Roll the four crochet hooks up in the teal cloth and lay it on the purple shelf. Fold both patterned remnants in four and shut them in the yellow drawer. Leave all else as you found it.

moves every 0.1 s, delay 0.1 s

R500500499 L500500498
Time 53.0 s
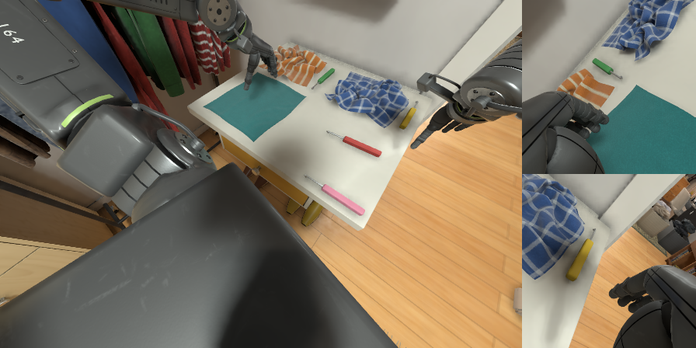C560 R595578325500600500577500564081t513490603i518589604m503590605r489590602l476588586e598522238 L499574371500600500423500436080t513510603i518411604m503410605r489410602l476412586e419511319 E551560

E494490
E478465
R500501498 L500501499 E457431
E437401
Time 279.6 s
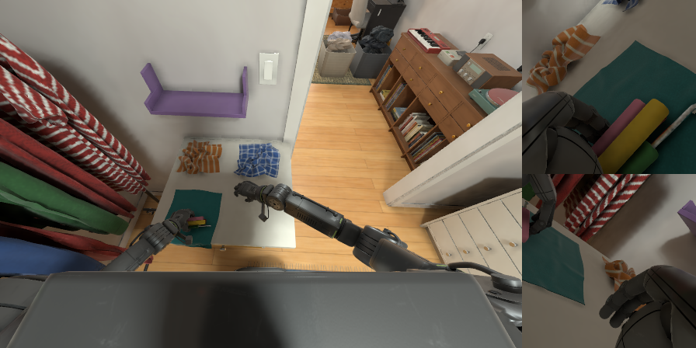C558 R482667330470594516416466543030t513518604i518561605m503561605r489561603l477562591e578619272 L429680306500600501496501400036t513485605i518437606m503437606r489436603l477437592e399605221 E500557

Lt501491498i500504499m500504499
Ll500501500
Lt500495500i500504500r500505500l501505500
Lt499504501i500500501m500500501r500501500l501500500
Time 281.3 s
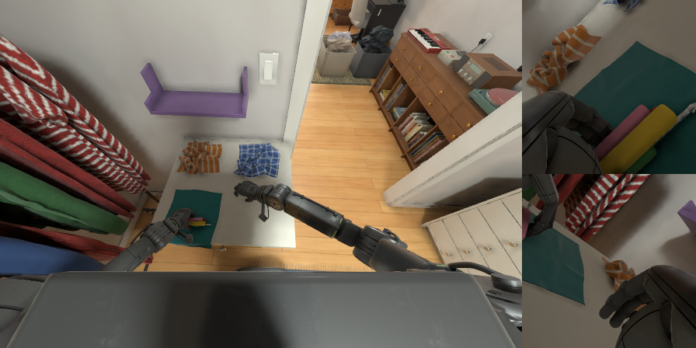C558 R482667330470594516416466543030t513518604i518561605m503561605r489561603l477562591e578619272 L430680308500600501496501400032t512483605i518438606m503439606r489438602l477437592e398605223 E500557

L502500500
hold
hold
hold
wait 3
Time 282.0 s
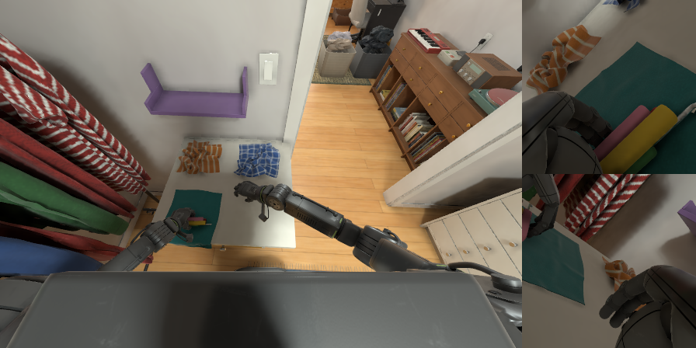C558 R482667330470594516416466543030t513518604i518561605m503561605r489561603l477562591e578619272 L430680308500600501496501400032t512483605i518438606m503439606r489438602l477437592e398605223 E500557

hold
Lt500504500i500496500m500495500r500496500l500495500
Lt500506500i500494500m500493500r500494500l500494500
Ll500494500
hold
Ll500499500
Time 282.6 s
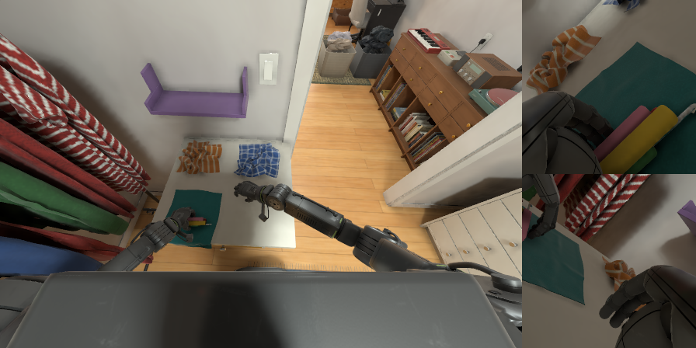C558 R482667330470594516416466543030t513518604i518561605m503561605r489561603l477562591e578619272 L430680308500600501496501400042t512488605i518433606m503433606r489433602l477431592e398605223 E500557

L501501499
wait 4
L502497499
L502494498
L502490498
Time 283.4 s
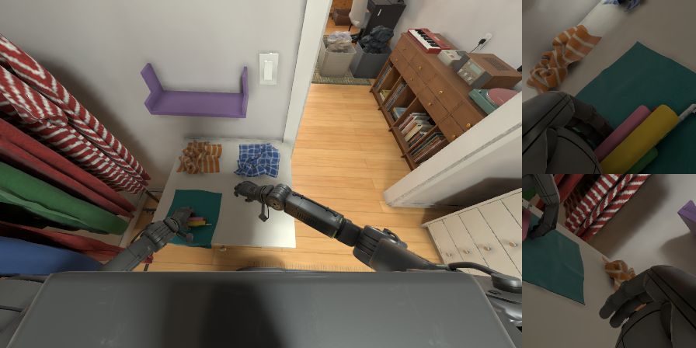C558 R482667330470594516416466543030t513518605i518561605m503561605r489561603l477562591e578619272 L430680308500600501496501400044t512489605i518433606m503432606r489432602l477430592e398605223 E500557

L501487497
L500485496501501500500
L497483493502502500500
L489481487507504500500
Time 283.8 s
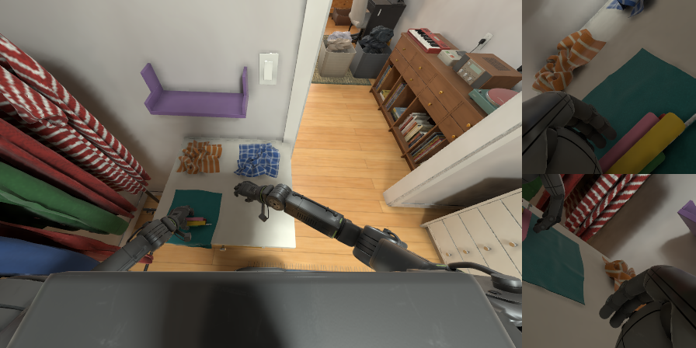C558 R482667330470594516416466543030t513518604i518561605m503561605r489561603l477562591e578619272 L429676308500600501496501400044t512489605i518433606m503432606r489432602l477430592e396602223 E500557

L482479480512506499500
L477484472516507498500
L476492467517508498500
L476500464517508497500
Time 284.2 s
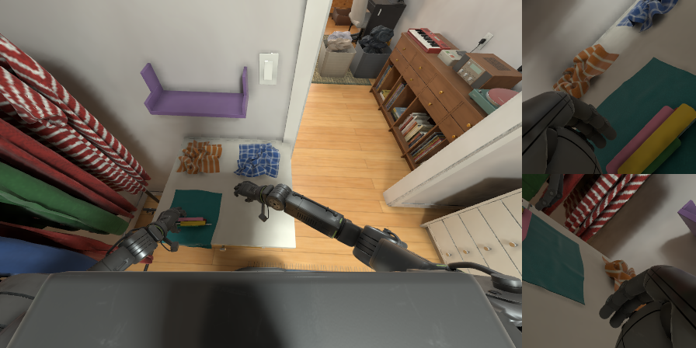C558 R482667330470594516416466543030t513518604i518561605m503561605r489561603l477562591e578619272 L423668301502599515490516402044t512489605i518433606m503432606r489432602l477430592e393592209 E500557

L475504463517507497500
L475506462517507497500
L475506462517506498500
L479506467514505498500
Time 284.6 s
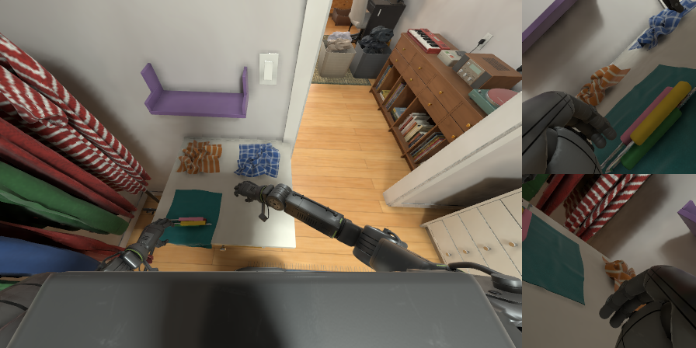C558 R482667330470594516416466543030t513518604i518561605m503561605r489561603l477562591e578619272 L415669292507594532483533407044t512489605i518433606m503432606r489432602l477430592e401590197 E500557

L484505474511504498500
L491503484507503499500
hold
hold
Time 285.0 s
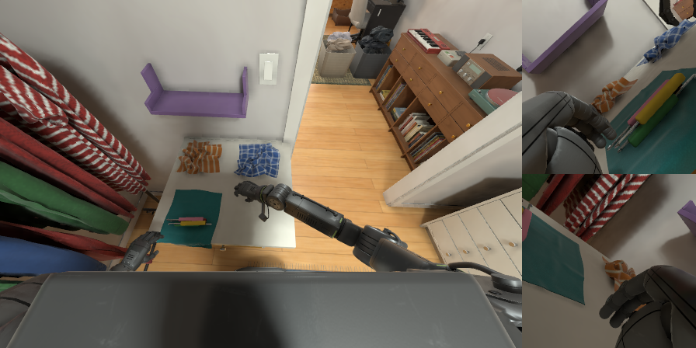C558 R482667330470594516416466543030t513518604i518561605m503561605r489561603l477562591e578619272 L409670283511589545478547414044t512489605i518433606m503432606r489432602l477430592e408591190 E500557

hold
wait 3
L501501500
hold
hold
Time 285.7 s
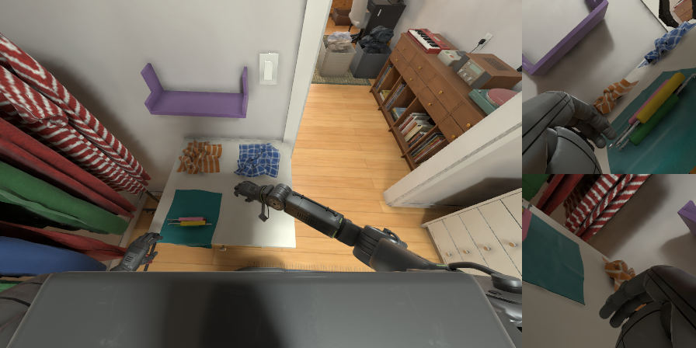C558 R482667330470594516416466543030t513518604i518561605m503561605r489561603l477562591e578619272 L409670283511588546478547415044t512489605i518433606m503432606r489432602l477430592e409591189 E500557

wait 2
R503501500 L502500500
R504501501 L504500501 B499501502
R506501502 L505500503 B498502503
R508500503500501500500 L507500505500501500500 B496503504
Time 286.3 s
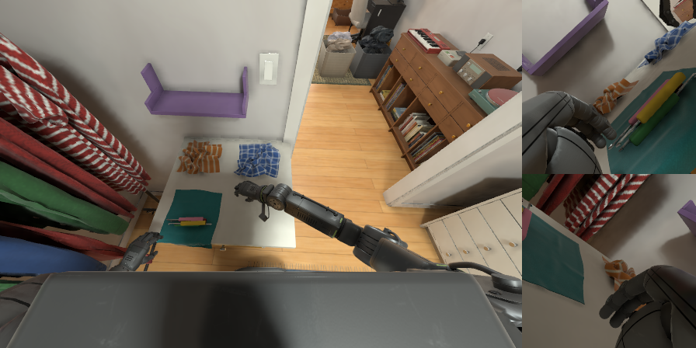C558 R483667331470594516416466543030t513518604i518561605m503561605r489561603l477562591e578619272 L409670283511588546478547415044t512489605i518433606m503432606r489432602l477430592e408592190 E500557

R511500503 L509500507 B495504505
R513500504500502500500 L511500508500502500500 B495505507
R515500506 L513500510500502500500 B495506508
R517501509500502500500 L514500513500502500500 B494507508
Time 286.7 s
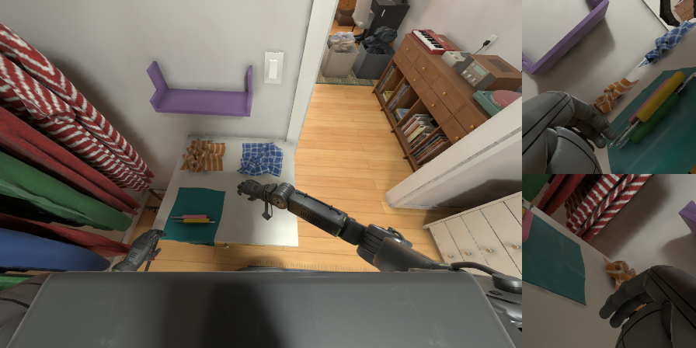C558 R487667332470594516417466545030t513518604i518561605m503561605r489561603l477562591e582618273 L412670286512588546477547415044t512489605i518433606m503432606r489432602l477430592e408593191 E500557

R519501510500502500500 L515500516500502500500 B493507509
R521501511500503500500 L517500517500503500500 B492508510
R523501512 L519499518500503500500 B491508511
R524501512500503501500 L521500519500503500500 B490509511
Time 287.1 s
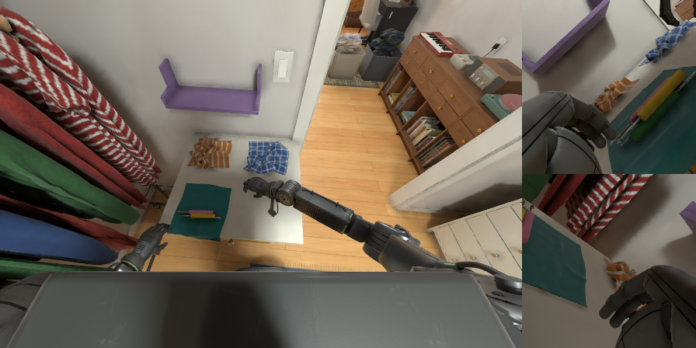C558 R493667336471594517418467547030t513518604i518561605m503561605r489561603l477562591e586616275 L417670292513588545475547415044t512489605i518433606m503432606r489432602l477430592e408595195 E500557

R526502513500503501500 L522500520500503500500 B490510512
R527502514500503501500 L523500522500503500500 B490511512
R529502515500503500500 L523500523500503500500 B489511512
R530502516500503500500 L524500524500504500500 B488511513
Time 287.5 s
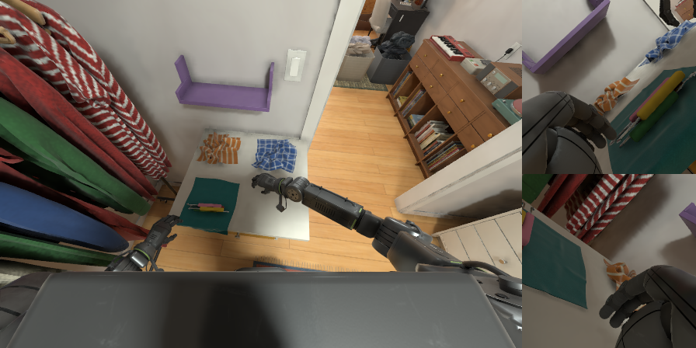C558 R501667342471594518420466550030t513518605i518561605m503561605r489561603l477562591e592613278 L425670300515588545472547416044t512489605i518433606m503432606r489432602l477430592e407598202 E500557

R531502515500503500500 L526500523500504500500 B488512514
R532503515500503500500 L526500523500504500500 B489512514
R532503515500503500500 L526500523500504500500 B488512514
R533504516500504500500 L527500524500504500500 B488512515
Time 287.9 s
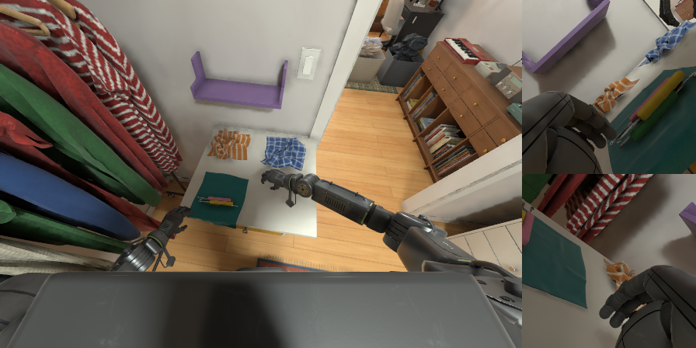C558 R511667347472594519422466553030t513518604i518561605m503561605r489561603l477562591e597608280 L433670309517588544469547418044t512489605i518433606m503432606r489432602l477430592e405602210 E500557

R534503515500504500500 L528500523500504500500 B488512515
R535504515500503499500 L528500523500504500500 B488511515
R535504515500503499500 L528500522500504500500 B487511514
R535505515500503500500 L528500522500504500500 B488511514
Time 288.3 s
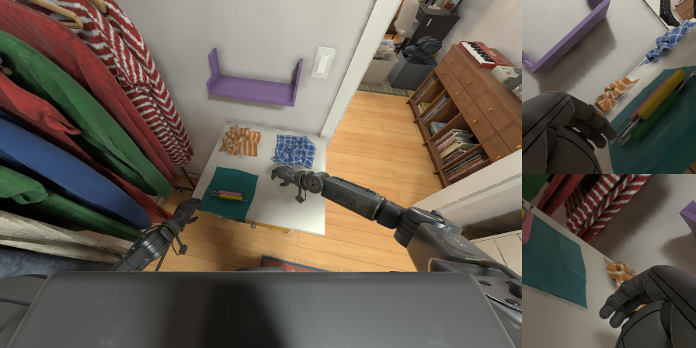C558 R524667352474594521425467557030t513518605i518561605m503561605r489561603l477562591e602603281 L443670318519588543464547419044t512489605i518433606m503432606r489432602l477430592e404607221 E500557

R536505514500504500500 L527500521500504500500 B488511514
R535505514500503501500 L527501521500504500500 B488511514
R534506513500503501500 L526500520500503500500 B489510514
R533506512500503500500 L526500518500503500500 B489510513
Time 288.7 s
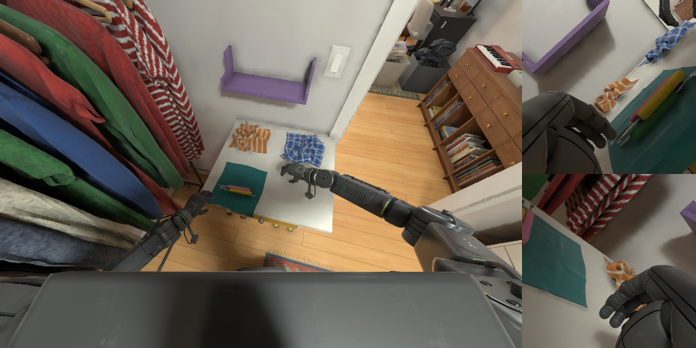C558 R533667356475594521427467560030t513518605i518561605m503561605r489561603l477562591e605602280 L451670325521588542461547421044t512489605i518433606m503432606r489432602l477430592e404609230 E500557

R532506511500503500500 L526500517500503500500 B490509513
R530505510500503500500 L525500516500503500500 B490509512
R528505509500503500500 L523500515500503500500 B491509511
R526504508 L521500514500503500500 B491508510
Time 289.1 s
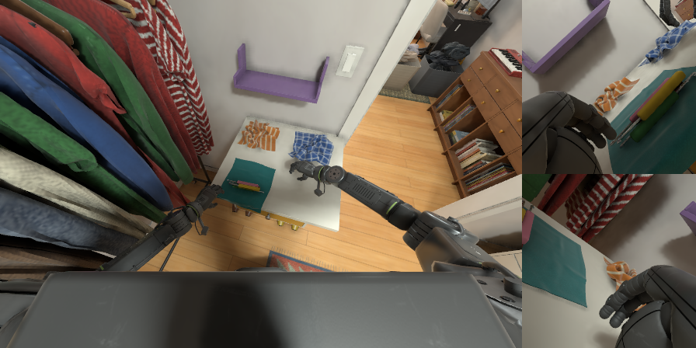C558 R542667360475594523430467563030t513518605i518561605m503561605r489561603l477562591e605604277 L459670332522588542458547422044t512489605i518433606m503432606r489432602l477430592e406612239 E500557

R524504508500502500500 L519500513500503500500 B492507509
R522504506500502500500 L518501512 B493506509
R521504506500502500500 L517500510500502500500 B494506508
R518504505500502500500 L515500509500502500500 B495505507
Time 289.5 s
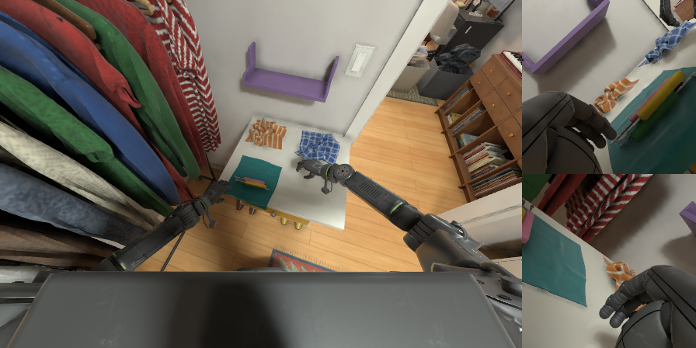C558 R550667362476594523431467565030t513518604i518561605m503561605r489561603l477562591e606604276 L466670337524588541456547424044t512489605i518433606m503432606r489432602l477430592e409613246 E500557

R516504504 L513500507 B495505505
R513504504 L511500506 B496504504
R511504503500501500500 L509501504501501500500 B497503503
R509504502 L507501502 B498501503
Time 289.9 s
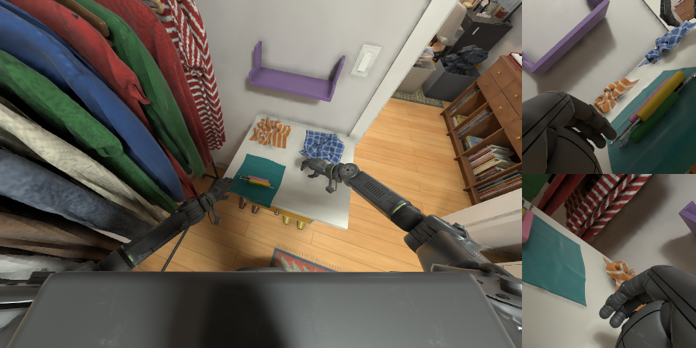C558 R555667364476594524433466566030t513518604i518561605m503561605r489561603l477562591e606605275 L470670340525588540455547424044t512489605i518433606m503432606r489432602l477430592e411614250 E500557

L505501501500501501500
hold
hold
L501501500500500500500
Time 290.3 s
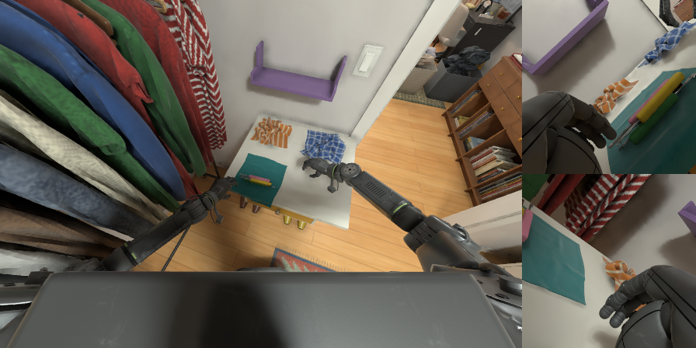C558 R556667364476594524433466566030t513518604i518561605m503561605r489561603l477562591e606605275 L471670340524588540454547425044t512489605i518433606m503432606r489432602l477430592e411614251 E500557

hold
L501500499
hold
R503503501
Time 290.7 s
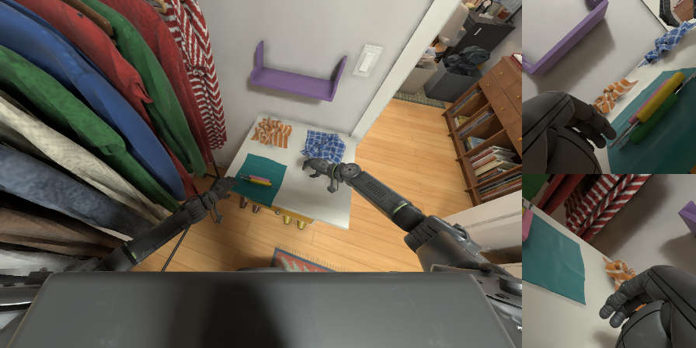C558 R556667364477594524433466566030t513518604i518561605m503561605r489561603l477562591e606605275 L471670340525588540454547425044t512489605i518433606m503432606r489432602l477430592e411614251 E500557

L501501499
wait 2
L501499499
Re502498507 Le490496499
R503503500e505499507 L502499499e488499499
Re508501507 Le486502500
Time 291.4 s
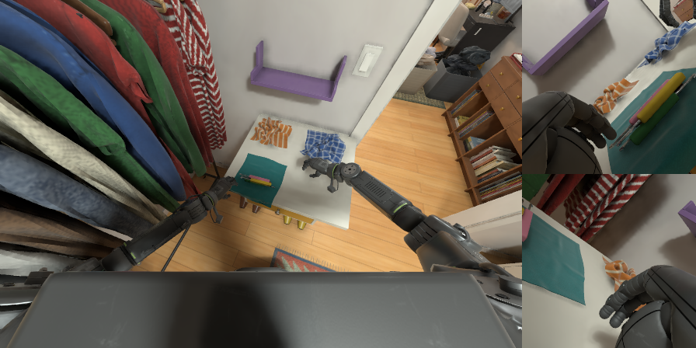C558 R556666364477594524433466566030t513518604i518561605m503561605r489561603l477562591e607604275 L471669340525588540454547425044t512489605i518433606m503432606r489432602l477430592e410614251 E500557

R503502501e510502508 Le484504500
Re511503508 Le482505501
R504503501e512504508 Le481506502
Re512505508 Le480507502
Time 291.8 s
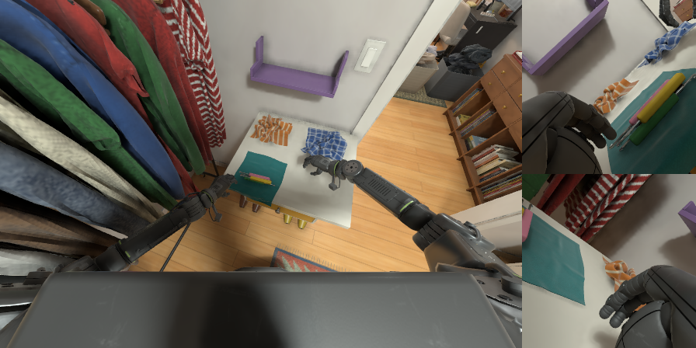C558 R556661364477594524433466566030t513518604i518561605m503561605r489561603l477562591e609601275 L471664340524588540454547425044t512489605i518433606m503432606r489432602l477430592e407612252 E500557

Re511506509 Le480507502
Re510506508 Le481507502
Re508506508 Le482506501
Re507506508 Le483505501
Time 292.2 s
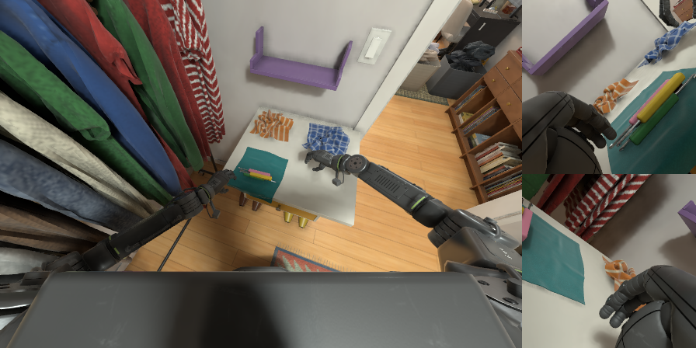C558 R556653364477594524433466566030t513518604i518561605m503561605r489561603l477562591e614595275 L471655340524588540454547425044t512489605i518433606m503432606r489432602l477430592e403608254 E500557

Re505506508 Le485503500
Re503505507 Le487501499
L502501499
Re499502507 Le491497497
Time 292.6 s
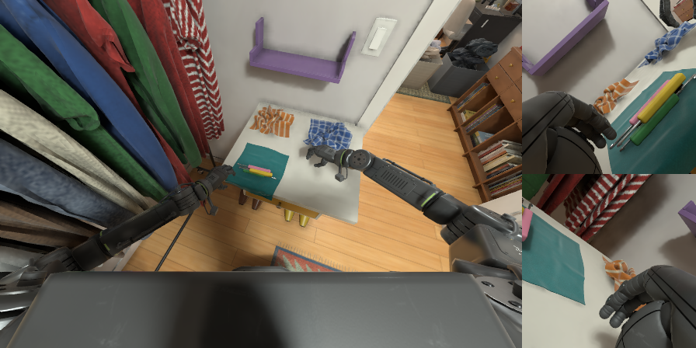C558 R555646364477594524433466566030t513518604i518561605m503561605r489561603l477562591e617591276 L471648340525588540454547425044t512489605i518433606m503432606r489432602l477430592e400604255 E500557

hold
hold
L501501500
hold
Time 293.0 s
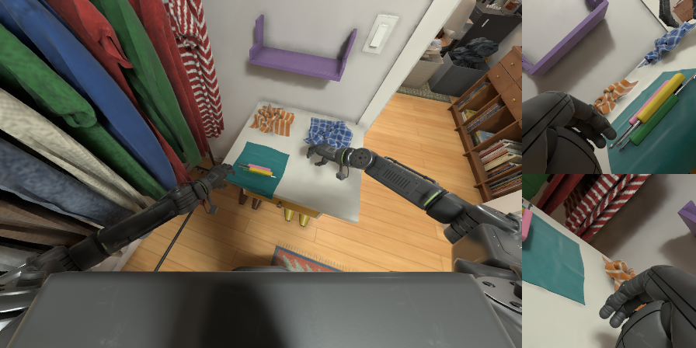C558 R555644364477594524433466566030t513518604i518561605m503561605r489561603l477562591e617590276 L471647340525588540454547425044t512489605i518433606m503432606r489432602l477430592e399604256 E500557

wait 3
Le499503487
Le505511479
Le511516474
Le513516474
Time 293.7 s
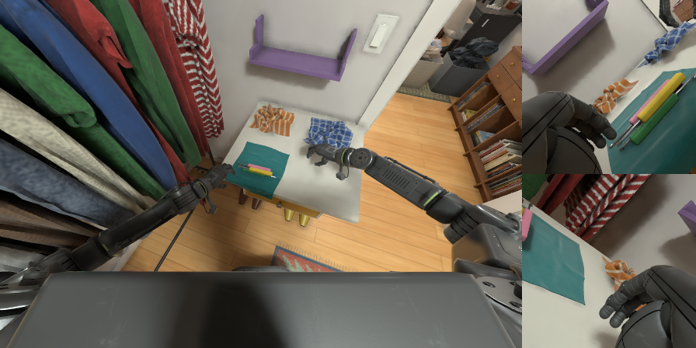C558 R555644364477594524433466566030t513518604i518561605m503561605r489561603l477562591e617590275 L471647340525588540454547425044t512489605i518433606m503432606r489432602l477430592e401606253 E500557

Le516516474
Le519517475
Le523517476
Le518513480
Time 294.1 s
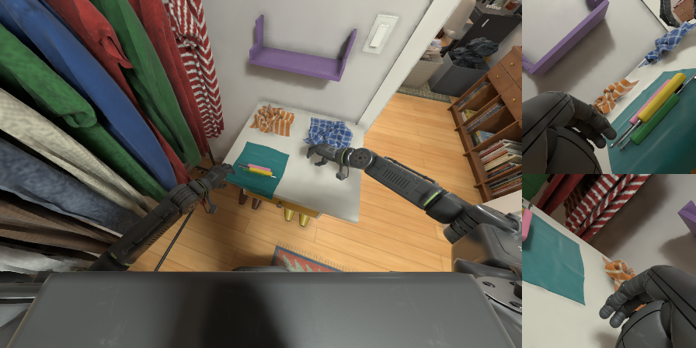C558 R555645364477594524433466566030t513518604i518561605m503561605r489561603l477562591e617590276 L471647341525588540454547425044t512489605i518433606m503432606r489432602l477430592e410615245 E500557

hold
hold
hold
hold
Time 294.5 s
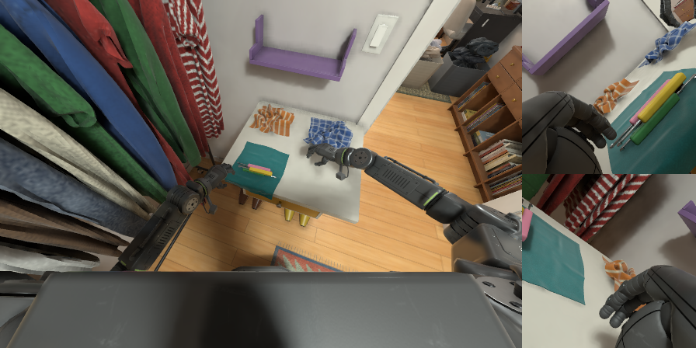C558 R555644364477594524433466566030t513518604i518561605m503561605r489561603l477562591e617590276 L470647341525588540454547425044t512489605i518433606m503432606r489432602l477430592e419620240 E500557

hold
Re500489512
R505504501e502480517
Re502473521
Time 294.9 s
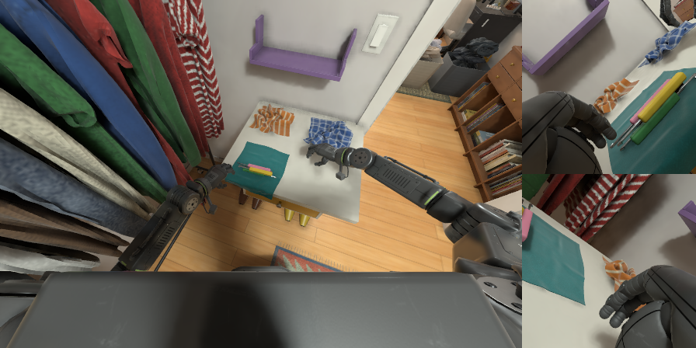C558 R555644364477594524433466566030t513518604i518561605m503561605r489561603l477562591e618588277 L471647341525588540454547425044t512489605i518433606m503432606r489432602l477430592e419620240 E500557

R506505502e501472522
Re499472523
R505505501e498474522
Re497475521
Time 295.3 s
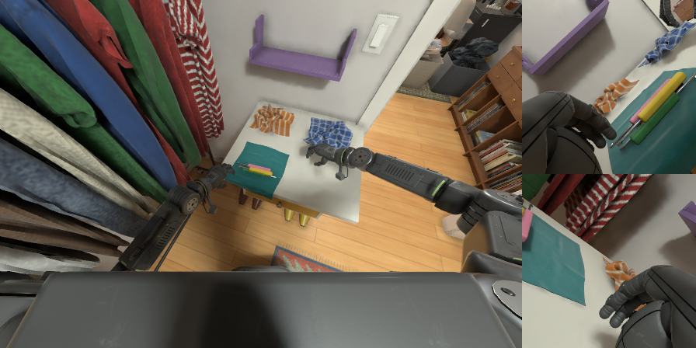C558 R555645364477594524433466566030t513518605i518561605m503561605r489561603l477562591e619582280 L471647341525588540454547425044t512489605i518433606m503432606r489432602l477430592e419620240 E500557

R504504501e495477522
R503504500t500498500i500502500m500502500r500502500l500502500e495478520 Lm500501500
R500503495501503501500t500494500i500506500m500506500r500506500l500505500e497478517 L502502498501500499500
R495503487502505503500t500494500l500505500e499478513 L501503497503500499500
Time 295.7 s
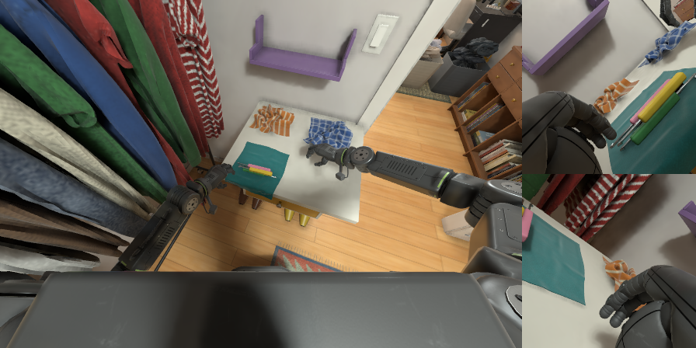C558 R555645364477594524433466566032t513517604i518562605m503562605r489563603l477563591e619578283 L471647341525588540454547425044t512489605i518433606m503432606r489432602l477430592e419620240 E500557

R489500476505509505500l500504500e501473512 L500505495505500498500
R486498467506513506500l500503500e501474511 L500506493506500497500
R485498462507516506500e501479509 L500507492507500496500
R484498459507517506500 L499508493507500495500
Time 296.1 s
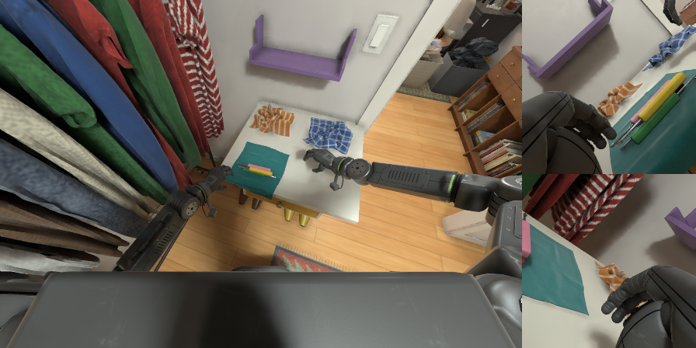C558 R550643356476591533444459572042t512512604i518567605m503567605r489567603l477569591e622572282 L470648339527585545455553428044t512489605i518433606m503433606r489432602l477430592e418620238 E500557

R483499458507516506500 L499508493507501495500
R480501459507516506500 L499507493507500495500
R476504463509515505500 L500508493507500496500
R472508467511515504500 L500508493507500496500
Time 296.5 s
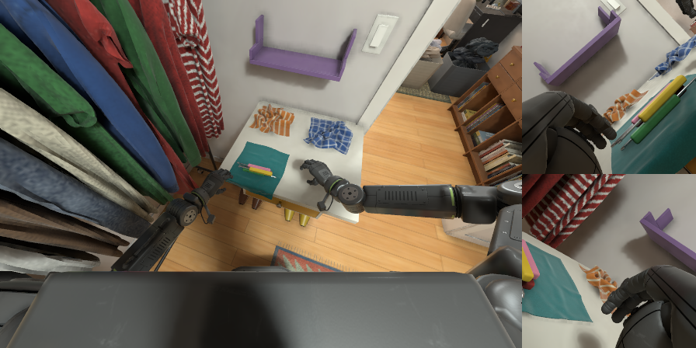C558 R543642340478585547464448577042t512512604i518567605m503567605r489567603l477569591e622574281 L469651338532578553459562433044t512489605i518433606m503433606r489432602l477430592e414617235 E500557

R469510470512515504500 L500508494507500496500
R468512471513514504500e461556510 L500507496507500495500
R467512471513514504500e458563499 L501508498507500495500
R467511471513514504500e456570484 L501507498507500496500
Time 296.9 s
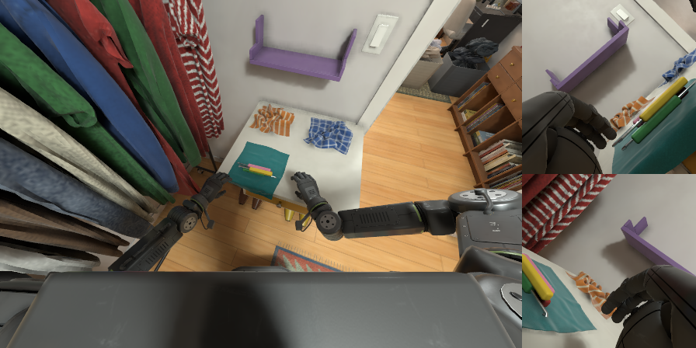C558 R531645331484576562479435573042t513512604i518567605m503567605r489567603l477569591e613590282 L468654337536572559463570439044t512489605i518433606m503433606r489432602l477430592e411615236 E500557

R469511473513514504500e455572467 L502507499507500496500
R472512477513513504500e454568456 L502507499507500496500
R478514484511510503500e455555461 L502508499507500496500
R483516492510507501500e458541472 L501508500507500496500
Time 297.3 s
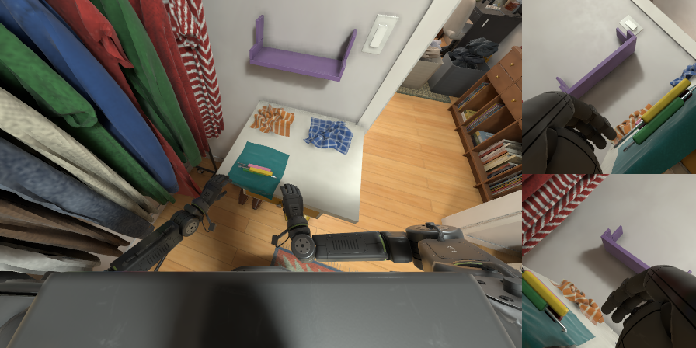C558 R522648324490567574492426566042t513512604i518567605m503567605r489567603l477569591e605607273 L468656337539565565466576444044t512489605i518433606m503433606r489432602l477430592e410615239 E500557

R485517497509505500500e460532481 L502508500507500495500
R486517500509505500500e459527485 L502508500507501495500
R486517500509504501500e458524486 L502508499507501496500
R485516500509504501500e457522486 L501508499507500496500
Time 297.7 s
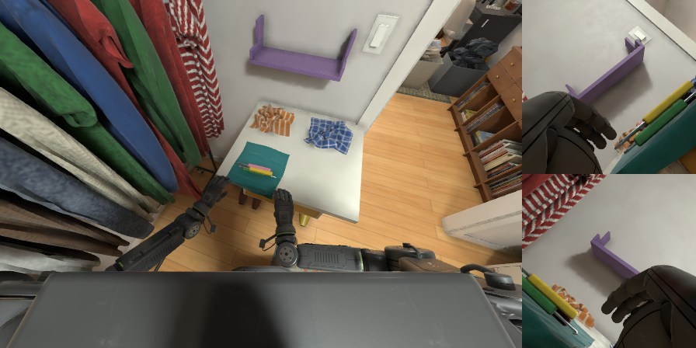C558 R516653323495558581497419558042t513512604i518567605m503567605r489567603l477569591e594618263 L468658337543557570470582451044t512489605i518433606m503433606r489432602l477430592e410615242 E500557

R485516500509504500500e455521485 L501508499507500496500
R485516500509504500500e453519485 L502508500507500496500
R486517501509505500500e452517485 L502508500507500496500
R486516501509504501500e450514485 L501508500507500496500
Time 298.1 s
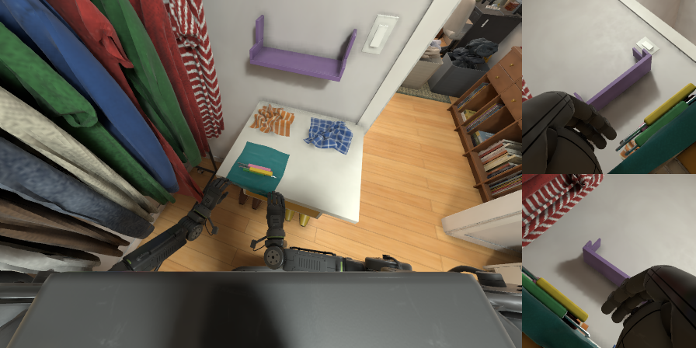C558 R511658324500547588500412547042t513512604i518567605m503567605r489567603l477569591e580625256 L469661338546548575475588459044t512489605i518433606m503433606r489432602l477430592e414617246 E500557

R488514500507504501500e454511487 L501506500506500496500
R490511499505503500500e460508489 L501505499505500497500
R494507499503502500500e471505494 L502503499
R498504499e480503498 L502502499
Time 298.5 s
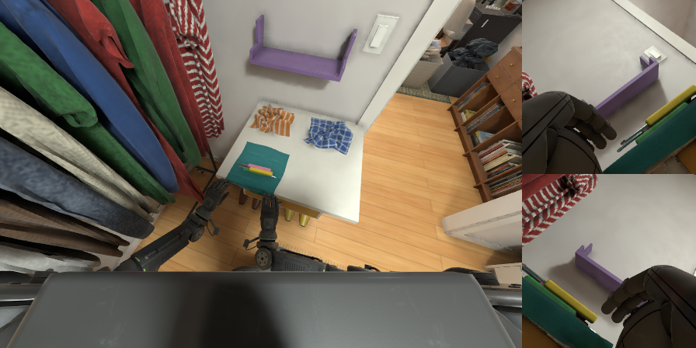C558 R507662324503541591502409541042t513512605i518567605m503567605r489567603l477569591e571628252 L469662338548541578478591465044t512489605i518433606m503433606r489432602l477430592e416618247 E500557

Re486501500
hold
hold
R502501501 L502501501
R503502504e487501500 L503502504
